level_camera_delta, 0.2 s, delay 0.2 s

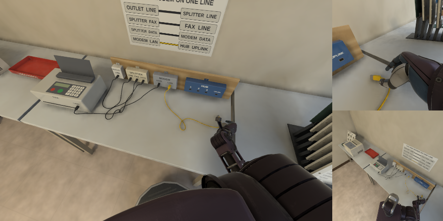R 302 615 352, -7 66 75, 100 1 8, 15, tips 13 20 104, 13 59 105, 5 37 62, -8 34 56, -18 33 50. Base. Head -19 55. Camera 655, 0 82 57, 100 0 0

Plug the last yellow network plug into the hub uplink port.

R496514523500496499500t500500500i499500500m500500500r500500500l500500500 B500500500
